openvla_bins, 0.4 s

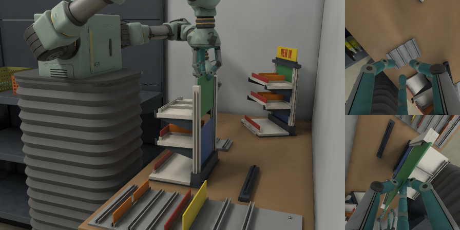R 105 -122 1128, 2 97 24, -94 -7 35, 0, tips 0 -9 146, 6 4 145, -5 4 146. L 147 -79 1481, 17 97 18, 93 -10 -36, 36, tips 0 26 147, 23 -13 146, -23 -13 146. Base. Camera 1260, 0 -97 -25

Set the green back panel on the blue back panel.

129 145 132 128 128 128 41 128 128 128 128 128 128 128 128 128 128 128 128 128 128 128 66 128 128 128 128 128 128 128 128 128 128 128 128
